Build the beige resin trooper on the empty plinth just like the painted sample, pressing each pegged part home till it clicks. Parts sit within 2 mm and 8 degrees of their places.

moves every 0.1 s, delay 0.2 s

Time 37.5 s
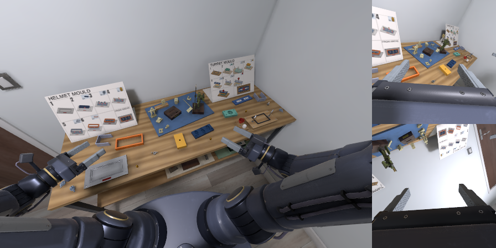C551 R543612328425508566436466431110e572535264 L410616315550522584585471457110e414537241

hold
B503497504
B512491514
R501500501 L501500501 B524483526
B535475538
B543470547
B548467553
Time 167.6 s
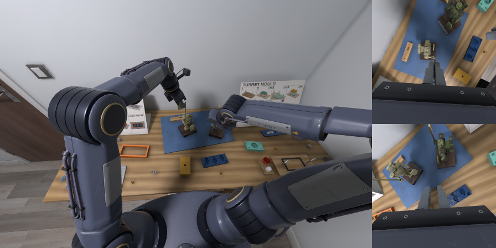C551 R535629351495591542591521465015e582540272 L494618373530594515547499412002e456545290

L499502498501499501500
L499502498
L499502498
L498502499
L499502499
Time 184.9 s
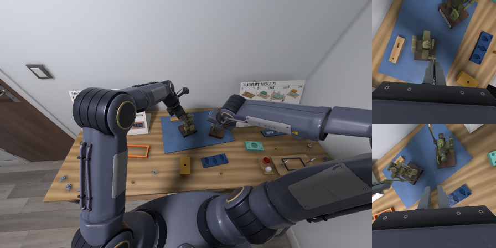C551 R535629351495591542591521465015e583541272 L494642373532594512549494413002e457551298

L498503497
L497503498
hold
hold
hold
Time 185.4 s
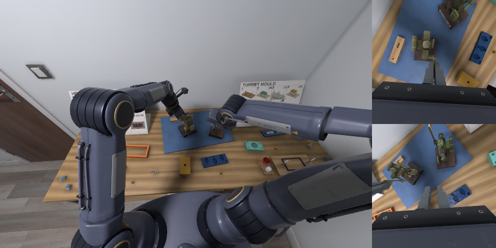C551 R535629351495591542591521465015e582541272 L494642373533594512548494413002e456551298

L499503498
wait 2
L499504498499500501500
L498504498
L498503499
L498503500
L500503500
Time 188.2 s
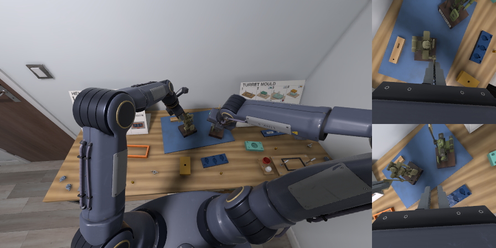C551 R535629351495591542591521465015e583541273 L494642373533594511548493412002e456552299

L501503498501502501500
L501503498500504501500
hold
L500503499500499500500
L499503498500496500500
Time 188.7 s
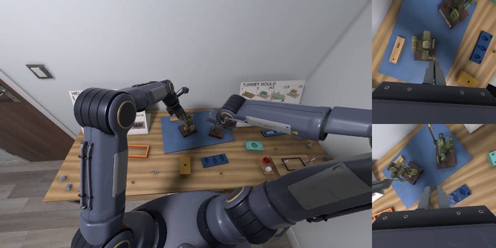C551 R535629351495591542591521465015e583541273 L494642374532594510547493412002e457552299

L500503497
L500503497500501500500
L499503498499504500500
hold
L498503498499500500500
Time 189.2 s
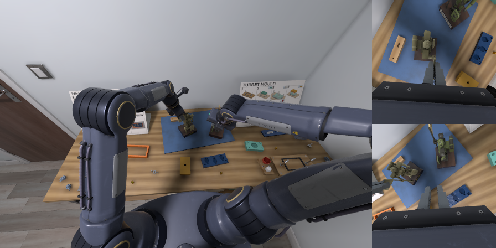C551 R535629351495591542591521465015e583541273 L494642373532594511549494413002e457551299

L498503498500497501500
L499503498499497501500
L499503499499500501500
L498503499499503501500
L498503500500503501500
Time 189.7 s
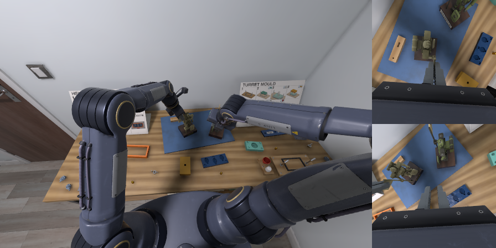C551 R535629351495591542591521465015e583541273 L494642373533594512550493414002e456551299

L498503500500501501500
L499503500500498501500
L500503500500496501500
L500503499500499501500
L501503499500503501500
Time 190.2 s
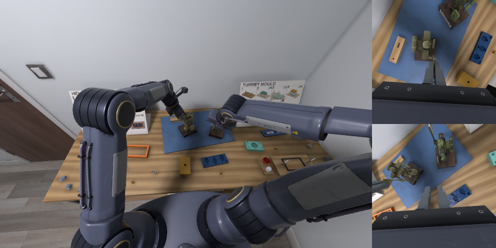C551 R535629351495591542591521465015e583541273 L494642374533594511549493413002e456552299

L501503499500504500500
L501503498500501500500
L501503498500498500500
L501503497500496500500
L501503497500498500500
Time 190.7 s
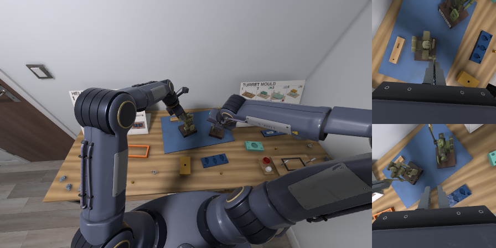C551 R535629351495591542591521465015e583541273 L494642374532594510548493412002e457552300

L501503497500502500500
L500503498499504500500
L499503498
hold
hold
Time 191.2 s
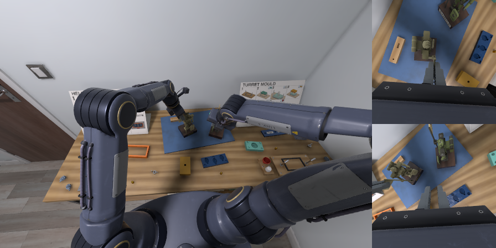C551 R535629351495591542591521465015e583541273 L494642373532594511547494412002e457552299

hold
L500502498499499500500
L500500498
L500498498500499500500
L500497498
L499497499501499501500
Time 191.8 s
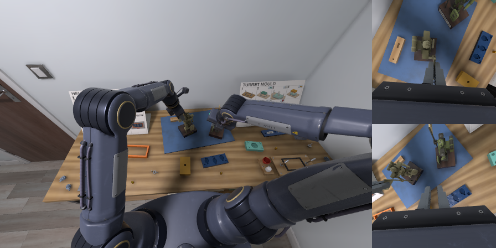C551 R535629351495591542591521465015e583541272 L494642373532594511548494413002e457552299

L499498500503499501500
L499498499503500501500
L499498499503500502500
L499499500
hold
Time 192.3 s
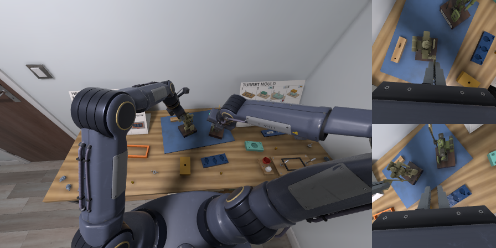C551 R535629351495591542591521465015e582540272 L494641373530594514549497413002e457550297

L499500499501500500500
L499499499
hold
hold
hold
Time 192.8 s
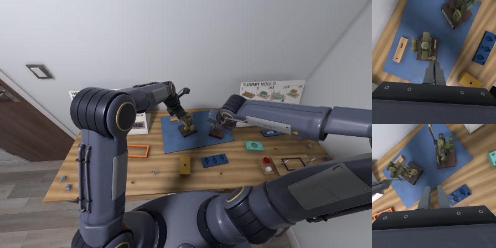C551 R535629351495591542591521465015e583540272 L494641373529594516549500413002e458550296

L499500498
hold
L499500498
L499502498
L499504499
L499503499
L500503499
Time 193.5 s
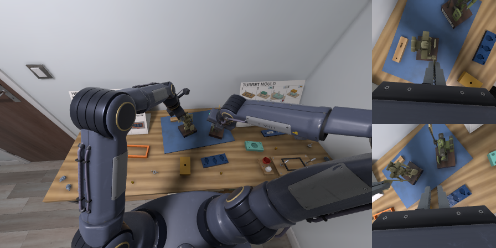C551 R535629351495591542591521465015e582540272 L494642373529594516549500413002e458550296

L500504499
hold
hold
L500503499
L500502499
L500501499
L500499498
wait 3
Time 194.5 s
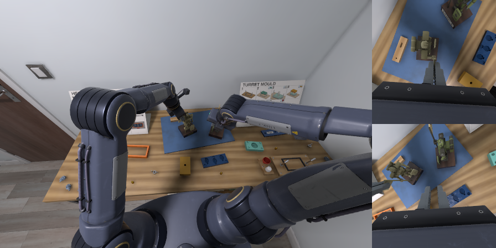C551 R535629351495591542591521465015e583541272 L494642373529594516549500413002e458550296

hold
L500499499
hold
L500500498
L500501498
L500502499
L500503499
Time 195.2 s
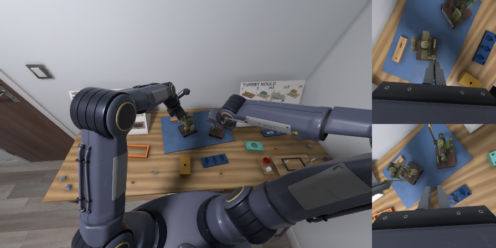C551 R535629351495591542591521465015e582540272 L494642373529594516549500413002e458550296

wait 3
L500502499
L500501499
L499500499
hold
L499500500
hold
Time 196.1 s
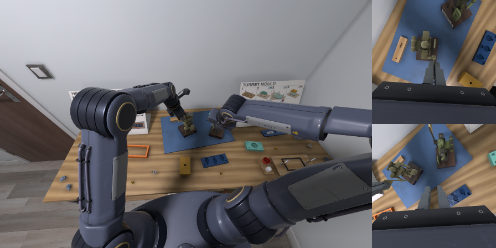C551 R535629351495591542591521465015e583541272 L494642373529594516549500413002e458550296

L499500500
L499500500
hold
L499500500
hold
hold
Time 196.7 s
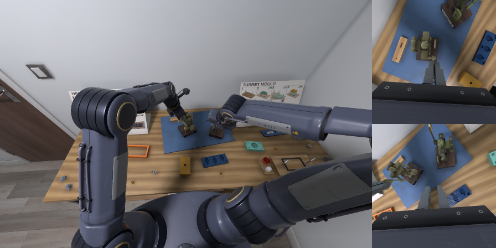C551 R535629351495591542591521465015e583541272 L494642373529594516549499413002e458550297

hold
L499500499
hold
hold
L498500499
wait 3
L500500498
L500501498
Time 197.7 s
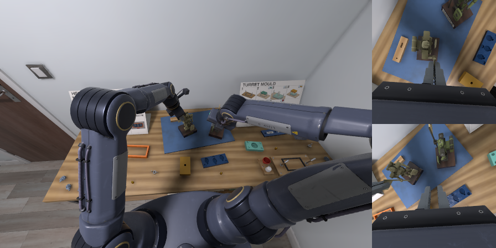C551 R535629351495591542591521465015e583541272 L494642373529594516549500413002e458550297

L500501499
L500501499
hold
L499500499
hold
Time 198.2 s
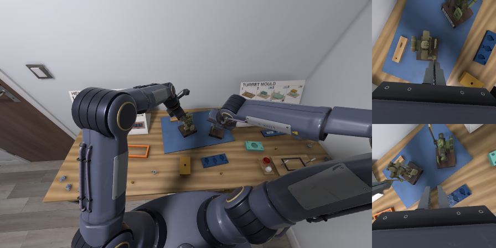C551 R535629351495591542591521465015e582540272 L494643373529594516549500413002e458550297

hold
L500501499
L499503498499500501500
L499503498
L499504498499500501500
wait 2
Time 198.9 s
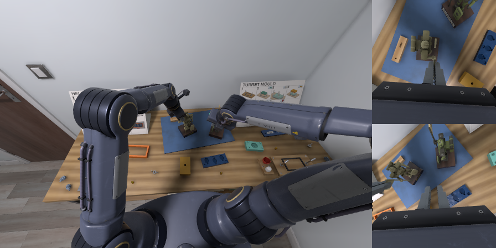C551 R535629351495591542591521465015e582541272 L494644373529594516549500413002e458551297

L499506498
L498508497499500502500
L498509497498500502500
L498510497
L498510497498500503500
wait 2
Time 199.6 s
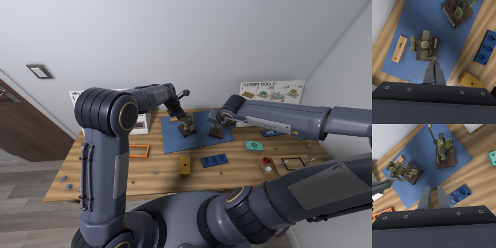C551 R535629351495591542591521465015e583541273 L494644374529594516549500413002e458551298

L498507497498500502500
L498505497498500501500
L498502498499501501500
L498500498499501500500
hold
hold
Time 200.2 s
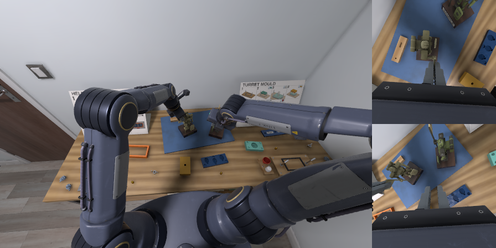C551 R535629351495591542591521465015e583541273 L494644373529594516549500413002e458551298

hold
L499500498499500500513
hold
hold
hold
L499497499
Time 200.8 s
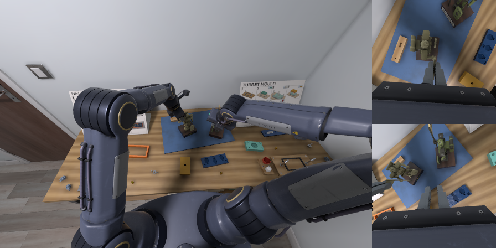C551 R535629351495591542591521465015e582540272 L494644373529595515549499413010e458551297

L499494499
L496488498
L493480496500501500500
L485470496501503499511
L476464495501505497500
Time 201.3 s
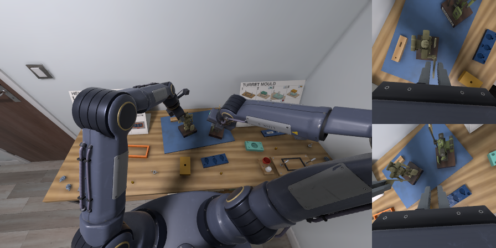C551 R535629351495591542591521465015e582540272 L493642373529595515549499413015e458550297

L468459495500507495500
L463455495500509495500
L461456498500510495500
L463462504500510494500
L471477513501510494500
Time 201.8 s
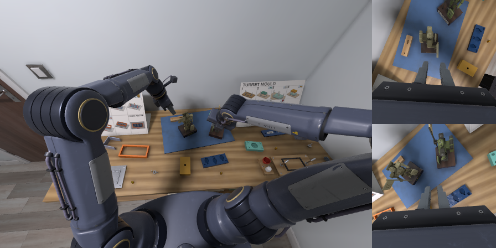C551 R535629351495591542591521465015e583540272 L480622371536593512539497408026e445544290

L485499519501509494500
L500522519501509494500
L513540514501509494500
L522551509502509493500
L526555505503509493500
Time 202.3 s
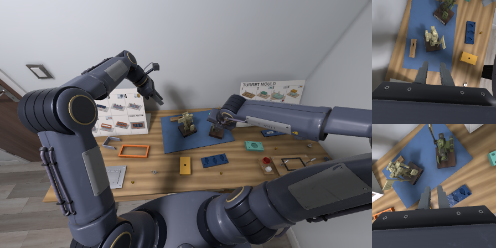C551 R535629351495591542591521465015e583541272 L468616378547588506522495403026e437550297

L526557504503509493500
L526557503502509493500
L525555503502508494500
L525552503503507494500
L524545502503506495500
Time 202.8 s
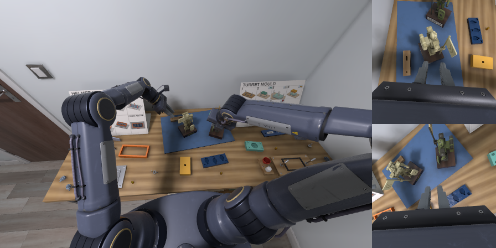C551 R535629351495591542591521465015e583540272 L481645382558581499504497400026e437564311

L518533501502504497500
L513521500
L506509499501500499500
L503503498
hold
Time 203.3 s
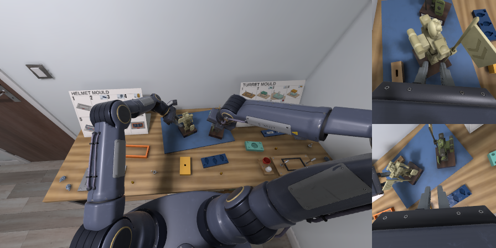C551 R535629351495591542591521465015e582540272 L492667383564577496494500400026e440579320

hold
hold
L501501500
L504505500500501500500
L509510499
L512513499500501500500
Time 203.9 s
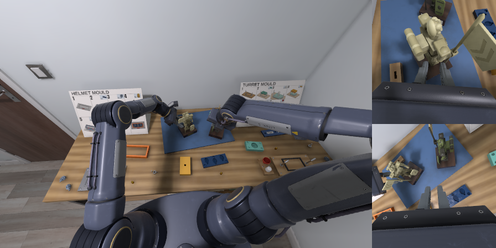C551 R535629351495591542591521465015e582540272 L494668383564577497494500400026e440580321

L510511499
L506507499
hold
hold
L500499499500500500474
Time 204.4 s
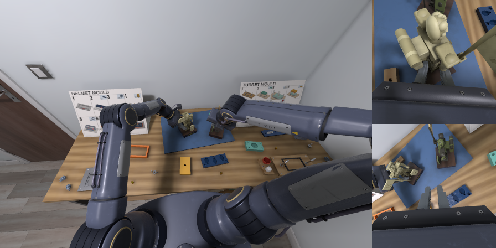C551 R535629351495591542591521465015e582540272 L498673383564577496493500400026e443584323

hold
hold
L499499500
hold
hold
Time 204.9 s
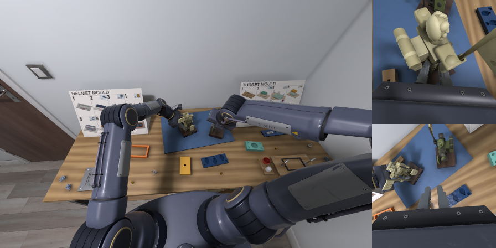C551 R535629351495591542591521465015e582540272 L499674383564577495493500400021e443584323

L499499500
L499498500
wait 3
L499499500
L499501499500500501500
L499505499
L499508498500500501500
L499509498
L499511497500500502500
hold
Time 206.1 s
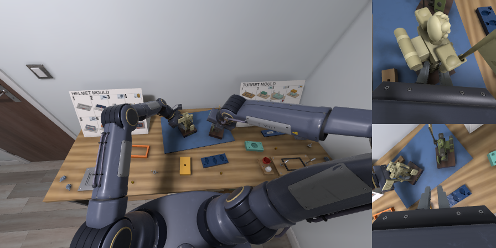C551 R535629351495591542591521465015e583540273 L499674383564577495493499400020e443585323

hold
L499507498
L499505498500501501500
L499502499
L499499499
L499499499501500500500
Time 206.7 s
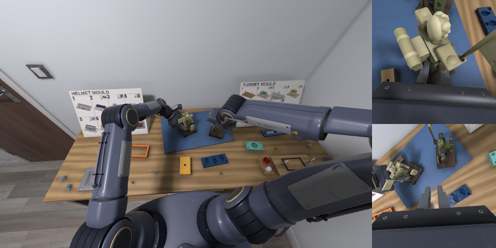C551 R535629351495591542591521465015e583541273 L498674383564576494493498400020e443585323

hold
hold
L500499499501500500510
L500499499501500500509
hold
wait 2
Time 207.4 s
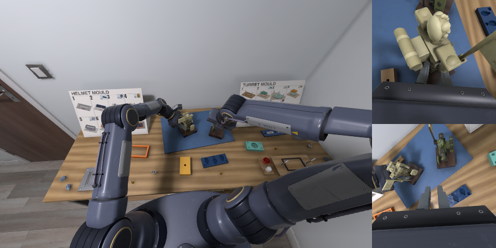C551 R535629351495591542591521465015e582540272 L499674382564577494493498400020e443585323

L499499499
L498497499
L497495499
L494491499501501500500
L489487499502501501500
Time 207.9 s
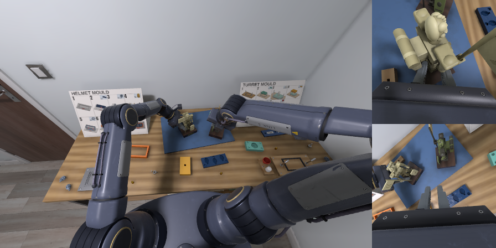C551 R535629351495591542591521465015e582540272 L498673382564577494493499400029e443585323

L480486496504501502516
L468489492506502504500
L456492490509502506500
L450494487512503508500
L449491483514504509500
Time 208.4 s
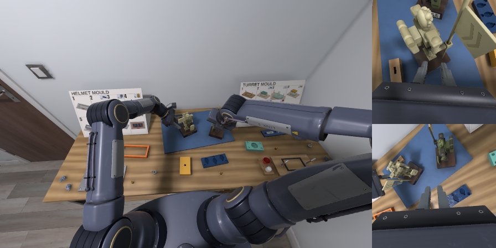C551 R535629351495591542591521465015e582540272 L487668381560580499490506401031e438577319

L456482481513505510500
L464470478513505511500
L475459475513505511500
L480453473513505511500
L482450473512505512500
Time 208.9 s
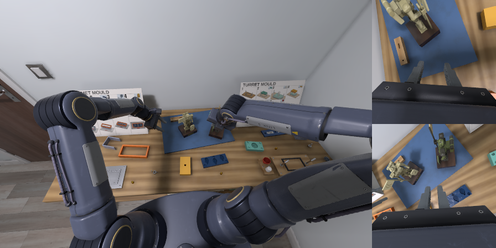C551 R535629351495591542591521465015e583540272 L464658371546587516480528406045e428559305

L484451474511505512500
L488453475510506513500
L498460479510506513500
L514470485510505513500
L528482492509505513500
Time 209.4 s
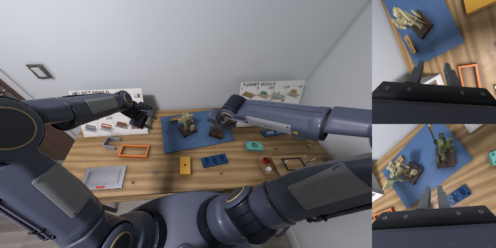C551 R535629351495591542591521465015e583541273 L456632358529590532463541417045e428539276

L539491497508504513500
L536497500506503510500
L526499500504502506500
L515499499503501503500
L505499499501501501500
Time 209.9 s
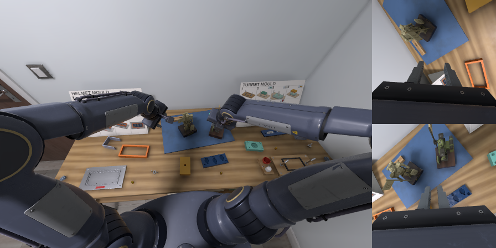C551 R534629351495591542591521465015e583541273 L471626355513589543448543427045e438534267

hold
L499500499500500500500
hold
hold
hold
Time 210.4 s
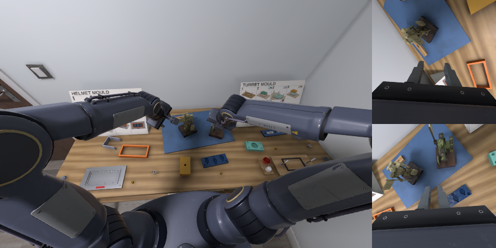C551 R535629351495591542591521465015e583541273 L474626356511589545446543428045e441534267

hold
hold
hold
hold
hold
